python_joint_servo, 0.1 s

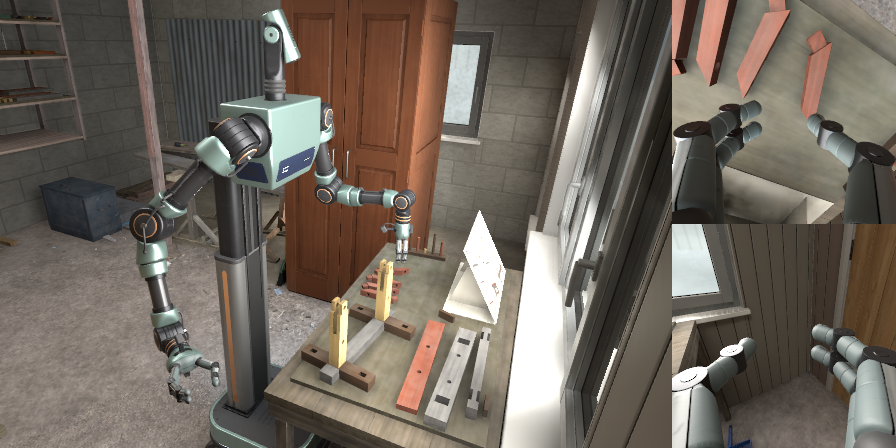R joints -46 26 63 -130 -66 -89, 170 -564 123, 88 -48 -2, -48 -88 -1, 54, tips 0 -36 146, 12 35 147, -12 35 147. L joints -3 18 102 18 -98 -61, 399 327 122, 0 0 -100, -42 91 0, 44, tips 0 31 146, 12 -30 147, -12 -30 147. Torso joints 879. Base. Camera 781 -1169 915, -37 84 -40, 91 41 3
right.servo_j([-0.794, 0.453, 1.100, -2.272, -1.154, -1.546])
right.gripper.move(0.054)
right.move_thumb(0.000, -0.036, 0.146)
right.move_index(0.012, 0.035, 0.147)
right.move_middle(-0.012, 0.035, 0.147)
left.servo_j([-0.059, 0.316, 1.775, 0.318, -1.704, -1.069])
left.gripper.move(0.044)
left.move_thumb(0.000, 0.031, 0.146)
left.move_index(0.012, -0.030, 0.147)
left.move_middle(-0.012, -0.030, 0.147)
torso.move(0.879)
base.move(0.000, 0.000, 0.000)

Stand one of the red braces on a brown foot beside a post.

right.move_middle(-0.012, 0.036, 0.147)
left.servo_j([-0.089, 0.406, 1.716, 0.410, -1.612, -1.106])
left.move_thumb(0.000, 0.032, 0.146)
